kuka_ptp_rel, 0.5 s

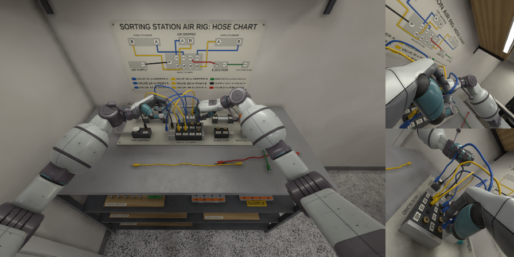R joints 48 23 -31 82 79 -66 -67, 767 -42 99, 29 29 -91, 6 95 32, 0, tips 19 51 152, 36 70 156, 8 62 152. L joints 36 40 -28 93 125 -51 -1, 653 103 235, -33 -92 -21, -91 37 -20, 0, tips 24 -45 133, 28 -66 135, 9 -56 78. Torso joints 563. Base. Head 0 45. Camera 117 0 666, 71 0 -71, 0 -100 0

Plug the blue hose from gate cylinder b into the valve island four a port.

R: PTP_REL {A1 0.27, A2 -0.50, A3 -0.18, A4 -0.85, A5 -0.14, A6 0.17, A7 -0.38}
L: PTP_REL {A1 0.07, A2 -0.05, A3 0.00, A4 -0.15, A5 0.03, A6 -0.08, A7 -0.04}
